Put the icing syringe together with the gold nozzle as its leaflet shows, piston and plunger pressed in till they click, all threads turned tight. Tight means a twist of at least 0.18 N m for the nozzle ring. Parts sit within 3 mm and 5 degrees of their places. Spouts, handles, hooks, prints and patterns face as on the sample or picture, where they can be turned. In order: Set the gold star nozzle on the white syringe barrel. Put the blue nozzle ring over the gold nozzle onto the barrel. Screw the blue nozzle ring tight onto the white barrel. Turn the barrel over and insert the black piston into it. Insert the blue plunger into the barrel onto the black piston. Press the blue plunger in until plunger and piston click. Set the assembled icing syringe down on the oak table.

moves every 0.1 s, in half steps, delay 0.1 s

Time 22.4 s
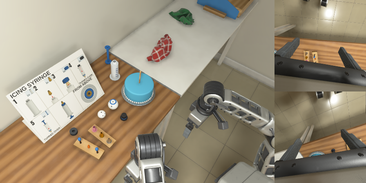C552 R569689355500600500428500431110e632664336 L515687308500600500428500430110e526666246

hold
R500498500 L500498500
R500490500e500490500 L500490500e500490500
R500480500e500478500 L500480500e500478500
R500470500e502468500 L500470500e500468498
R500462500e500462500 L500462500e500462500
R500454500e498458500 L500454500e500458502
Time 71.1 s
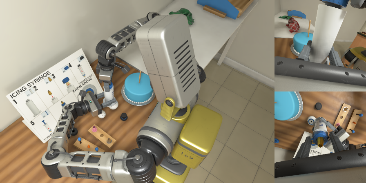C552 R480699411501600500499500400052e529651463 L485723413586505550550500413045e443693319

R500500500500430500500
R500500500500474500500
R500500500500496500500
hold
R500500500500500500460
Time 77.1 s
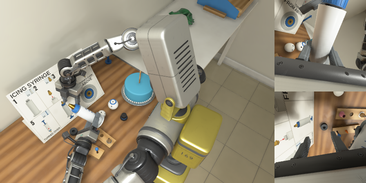C552 R436724397494599485592500462058e505646429 L464720383519497598557419487045e458693264

R493612453481488510500e482590516 L431492474501472409500
R505604458479488508500 L434492476505472410500
R510578469483490504500 L438494479511474411500e507492489
R509550479490494503500 L440494479517474411500
R505522491 L442492479523476412500
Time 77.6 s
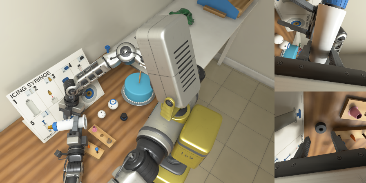C552 R435749386491595469596499472058e500668431 L446718377488490599480403488045e462691259

R502508496498498502500 L446494480528478415500
R500500500 L448494478532478419500
L454496480533480425500
L468496484527486445500
L479496489518490466500
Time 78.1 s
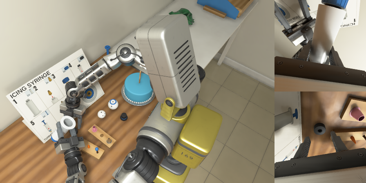C552 R435751386491594467596500473058e500670432 L433717371460484590425448458045e463692258

L491498495508496483500
L498500500
hold
L500500500500500502500
hold
R500506500
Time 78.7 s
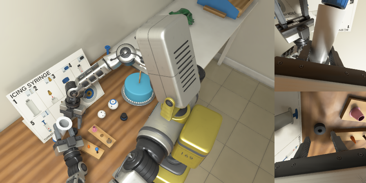C552 R435751386491594467596500473058e500670432 L431716370456484588422459453045e464692258

R500512498
R499524494
R497532492
R497536490
R497534490
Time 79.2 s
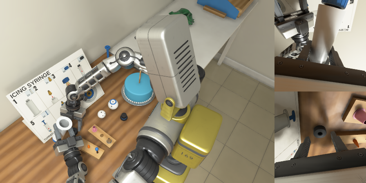C552 R435757384491594467596500473058e500673430 L431717370456484588422459453045e464692258

R499526492
R500514496
R500506500
hold
hold
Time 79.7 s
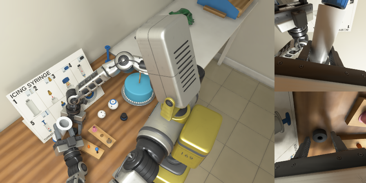C552 R435762383491594467596500473058e499678428 L431716370456484588422459453045e463692258

hold
R500498500500500500460
R500498500500500500460
R500500500500500500461
hold
R500494500
R500484502
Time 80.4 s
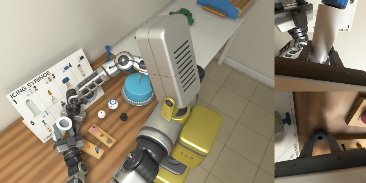C552 R435761383491594467596500473038e499678428 L431717370456484588422459453045e463692258

R499464512
R499438524500498502500
R500414530500496504500
R504396531499492506500
R508386521501486510500
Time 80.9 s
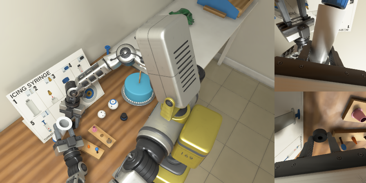C552 R435749387489594467597502474038e501669433 L431717370456484588422459453045e463692258

R509382507500482514500
R511384489500478518500
R513386473499474522500
R516394454499470524500
R516406433501464528500
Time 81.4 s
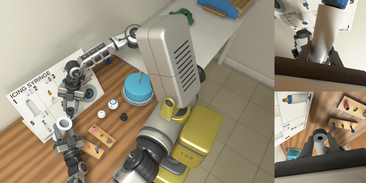C552 R437718387481592465598517491038e509650441 L431717370456484588422459453045e463692258

R513432423500462530500
R509464423501464528500
R503492440499474522500
R496506465499486512500
R496510485500494504500
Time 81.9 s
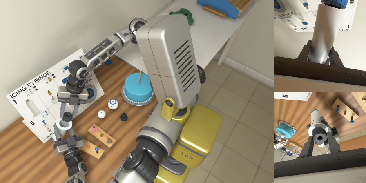C552 R440703369471586458589540521038e510642438 L431717370456484588422459453045e463692258

R496506496500498502500
hold
hold
hold
hold
R500504500
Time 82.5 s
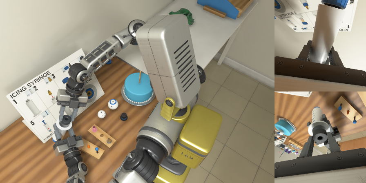C552 R439704367470585457588542523037e509643437 L431717370456484588422459453045e463692258

R498506498
R494510497
R492514497498500500500
R492516497
R492514497
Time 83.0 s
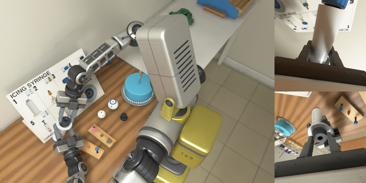C552 R438707367471585456588542523037e508645437 L431717370456484588422459453045e464692258

R496510500
R498506500
L502496500502500500500
hold
hold
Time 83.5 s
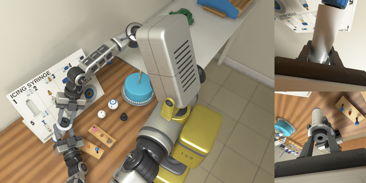C552 R437708366470585456588542522038e508646436 L431717370455485588422459453045e464692258

R502500502 L502496502
R504494502
R506488503
R508482501
R508482501
R506486501
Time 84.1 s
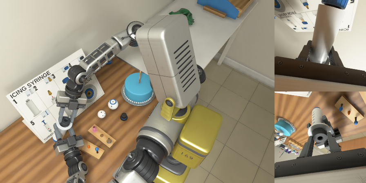C552 R439706367470585456588542523038e509645437 L431716370456484588422459453045e463693258

hold
hold
hold
R498504500
R496508500
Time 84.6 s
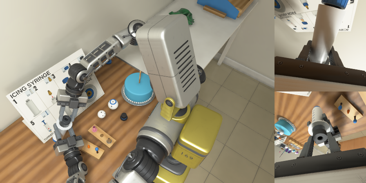C552 R439704367470585456588542523037e509644437 L431716370456484588422459453045e463693258

R494514499502500500500
R492518499
R492516499
R494510499
R498504500
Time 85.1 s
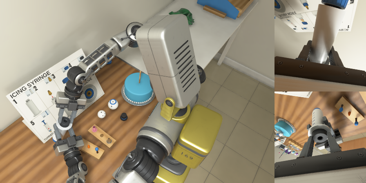C552 R438708367470585457588542523037e508646436 L431717370456484588422459453045e463693258

hold
hold
R500502500500500500517
hold
hold
hold
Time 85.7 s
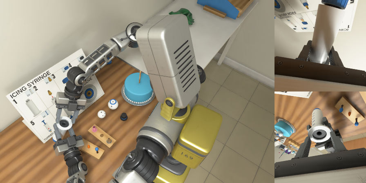C552 R437708367470585457588542523054e508646436 L431716370456484588422459453045e463693258

R502496500
R506488501
R511474509500498502500
R519464522497494506500
R527468547494488513500
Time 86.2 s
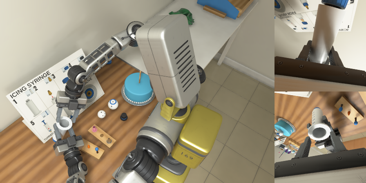C552 R439706367470585457587543523054e509645437 L431716370456484588422459453045e463693258

R531482574491482525500
R531502594490476531500 L503494506500502498500
R530520604492474535500 L508484517500506496500
R527530608496474538500 L516466534501512490500
R527534608497476540500 L526446553502520482500
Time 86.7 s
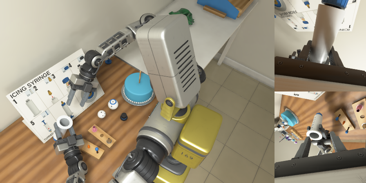C552 R446703388460574445570563534054e525651461 L432715372457484589420461455045e463692258

R527538608501478540500 L536438571503528478500
R527540608505482541500 L547440582503532476500e465500538
R525540608509484543500 L556456587501532474500
R527540608513484544500 L566480588499532474500
R527542608517486544500 L570504587499530474500
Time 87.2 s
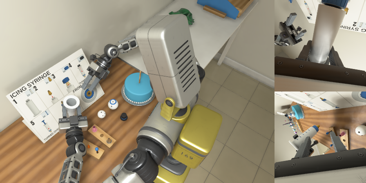C552 R454713416446557438535582546054e550674477 L442701391477490597405479476045e456693267

R527542608519490545500 L571520581497528475500
R528544606521494545500 L561526564496524479500
R527544608523496543500 L541520541498518486500
R527544608527498543500 L521512523499510492500
R527544608531502544500
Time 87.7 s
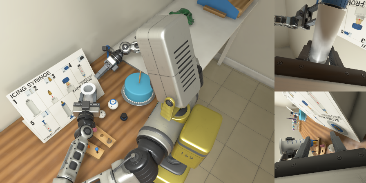C552 R462724446431543442497579561054e571689479 L459705410499494600400499499045e449701283

R527546608533506542500
R529546610535510540500
R529546610536514538500e528532485
R531546610538516537500
R531544610540520535500
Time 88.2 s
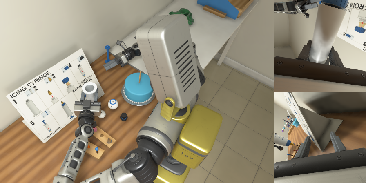C552 R470736475414529458477552583054e582699475 L460706411501494600400500501045e449701285

R531546610542526533500
R531544610541530531500
R534542607539534527500
R530534588534532520500
R521524559525524513500
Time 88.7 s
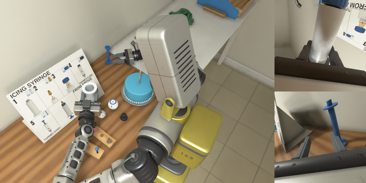C552 R479748505401511489490513599054e583712468 L459706411501494600400500501045e449701285

R510512531515514508500
R505504513
hold
hold
hold
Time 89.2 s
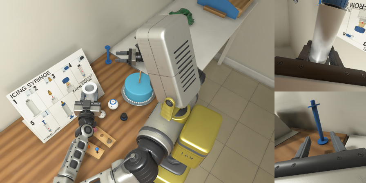C552 R482751514400505502502500600054e581717465 L459706411501494600400500501045e449701285

hold
R490500499500500500488
R478500499
R462500500
R452500500
R448502500
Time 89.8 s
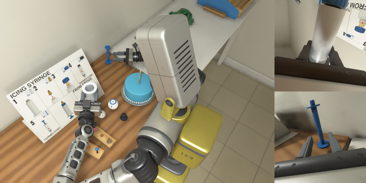C552 R476751513400505502502500600042e578718465 L459706411501494600400500501045e449701285

R452502500
R466502500
R480502502
R490500501
hold
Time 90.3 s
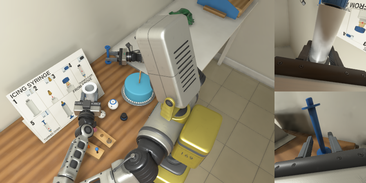C552 R467752514400505502502500600042e567719465 L459705411501494600400500501045e449701285

hold
hold
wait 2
R500500500500500500460
R500500500500500500460
R500500500500500500479
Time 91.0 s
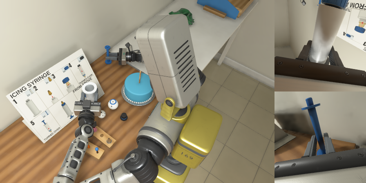C552 R466752514400505502502500600014e566719465 L459706411501494600400500501045e449701285

hold
R500494500498498500500
R500486498496498502500
R501466490484494502500
R505442474462486500500
R505424454440478497500
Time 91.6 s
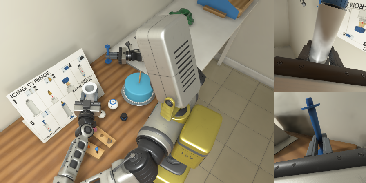C552 R466748513400505500500506600014e568718466 L459706411501494600400500501045e449701285

R502418432424472495500e539448531
R498416415416468492500e531446528
R499416405413466486500
R497418403414464478500
R496418401416464474500
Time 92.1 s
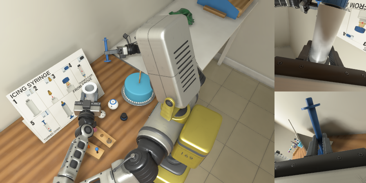C552 R467727494404501472480567571014e578705473 L459706411501494600400500501045e449701285

R494418399419464468500
R496420397424462463500
R496420399429462457500
R494420399431464454500
R492422398435464450500
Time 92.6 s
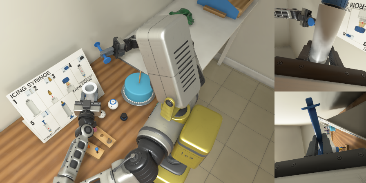C552 R465705467419497442496600502014e577694477 L459706411501494600400500501045e449701285

R492424396440464447500
R492424396446464443500
R492424396451464442500
R492426396455464438500e445464504
R490430396459466437500e439458501
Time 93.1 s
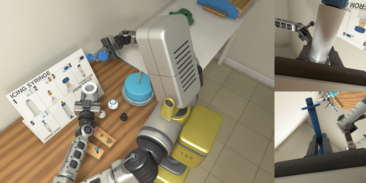C552 R463684439440496420549577459014e568686479 L459705411501494600400500501045e449701285

R488436394463466435500
R487442392468466434500
R486460400473470438500
R488488414480474445500
R491510439487480460500
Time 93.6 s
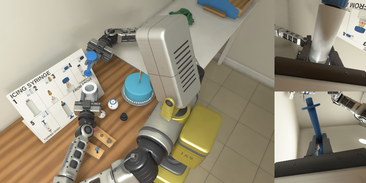C552 R460669411465495406591521465014e549676477 L459706411501494600400500501045e449701285

R496520469492490479500
R497518490495496491500
hold
R500502500
hold
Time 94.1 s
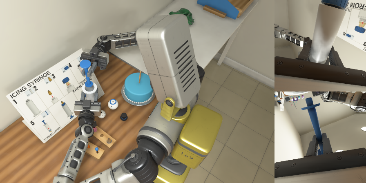C552 R458672402474494404597500474014e542677475 L460705411501494600400500501045e449701285

hold
R500506502
R500516502
R500534502502500500500
R500548500
R500558500
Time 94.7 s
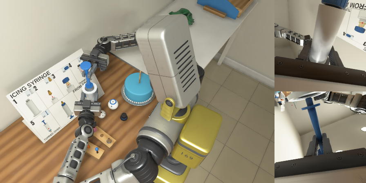C552 R458676403474495404596500474014e542678475 L459706411501494600400500501045e449701285

R500562500
R500558500
R500550500
R500534500
R500518500
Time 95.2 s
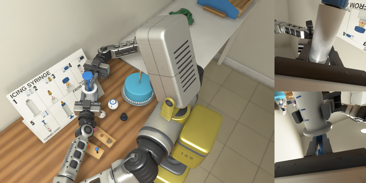C552 R458691403474495404597500474014e542686474 L459706411501494600400500501045e449701285

hold
R500502500
hold
hold
R500498500500500500540
R500498500500500500540
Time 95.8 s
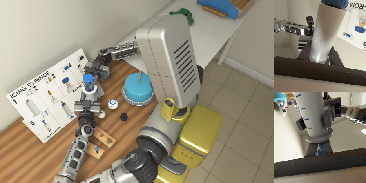C552 R458693403474495404596500474014e542687473 L459706411501494600400500501045e449701285

R500500500500500500526
hold
hold
R500496500
R500492498
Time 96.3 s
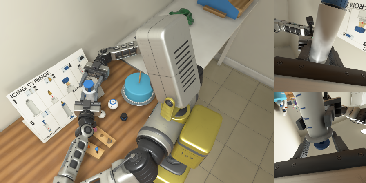C552 R458693403474495404596500474061e542687473 L459706411501494600400500501045e449701285

R500486498
R500484498
R500486500
R500490500
hold
